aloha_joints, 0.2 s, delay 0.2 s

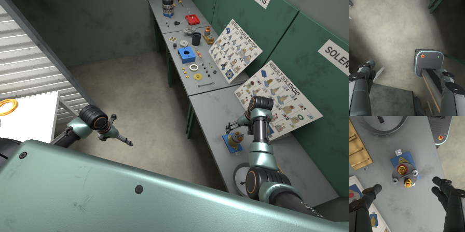R joints 22 1 71 1 -97 -101, 522 -248 932, -7 -1 -100, -18 98 1, 107, tips 0 -63 146, 12 62 147, -12 61 147. L joints -27 44 123 38 -88 113, 293 359 979, 0 0 -100, 0 -100 0, 126, tips 0 75 145, 12 -74 147, -12 -74 147. Torso joints 915. Base. Camera 118 18 1660, 49 12 -86, 25 -97 0
[-0.470, 0.775, 2.152, 0.671, -1.540, 1.968, 1.00, 0.000, 0.075, 0.145, 0.012, -0.074, 0.147, -0.012, -0.074, 0.147, 0.387, 0.020, 1.238, 0.013, -1.690, -1.757, 0.85, 0.000, -0.063, 0.146, 0.012, 0.062, 0.147, -0.012, 0.061, 0.147, 0.915, 0.000, 0.000, 0.000]

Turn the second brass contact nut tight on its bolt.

[-0.470, 0.775, 2.152, 0.671, -1.540, 1.967, 1.00, 0.000, 0.075, 0.145, 0.012, -0.074, 0.147, -0.012, -0.074, 0.147, 0.387, 0.020, 1.253, 0.012, -1.706, -1.761, 0.63, 0.000, -0.052, 0.146, 0.012, 0.043, 0.147, -0.012, 0.042, 0.146, 0.915, 0.000, 0.000, 0.000]
